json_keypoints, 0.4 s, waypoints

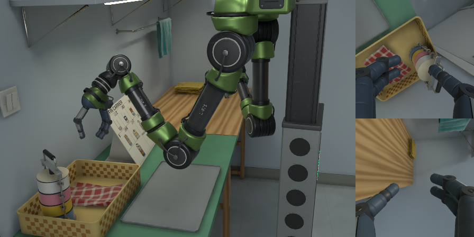R 328 -613 274, 51 -83 -23, 13 -19 97, 50, tips 0 -34 145, 12 33 147, -12 33 147. L 519 329 340, 12 22 -97, 46 85 25, 45, tips 0 32 146, 12 -30 147, -12 -31 147. Base. Camera -179 1285 787, 36 -87 -33, -93 -37 -4
{"right": {"points": [266.7, -513.5, 301.0, 323.5, -606.4, 239.3, 332.2, -619.8, 307.7], "thumb": [0.0, -34.4, 145.4], "index": [11.5, 33.0, 146.6], "middle": [-11.5, 32.8, 146.6]}, "left": {"points": [505.1, 303.1, 456.4, 533.8, 357.2, 348.2, 504.0, 301.4, 332.1], "thumb": [0.0, 31.9, 145.6], "index": [11.5, -30.2, 146.9], "middle": [-11.5, -30.7, 146.9]}, "base": [0.0, 0.0, 0.000]}

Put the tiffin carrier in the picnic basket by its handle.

{"done": true}
